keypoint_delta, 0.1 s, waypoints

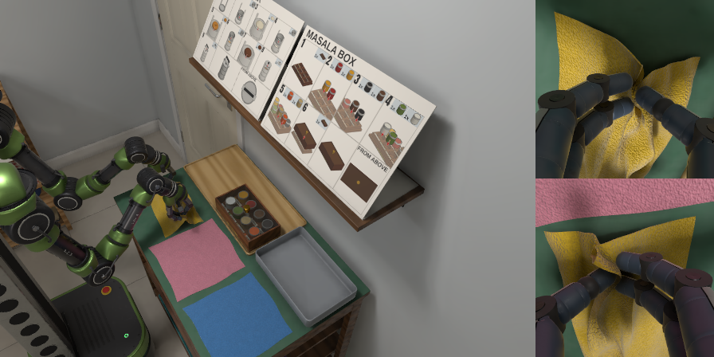R -340 1288 1034, -2 100 -2, -87 -3 -49, 0, tips 0 -15 143, 12 2 143, -12 -3 145. L -426 1288 1195, -2 100 -1, 81 2 59, 1, tips 0 18 144, 12 -2 145, -12 1 145. Base. Camera 1343, 0 72 69, 100 0 0

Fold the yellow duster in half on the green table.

R493482497497500500497500500t500506498i500498499m500494497 L490483498495499495502499501t500497499i500502499m500504498 B500501500
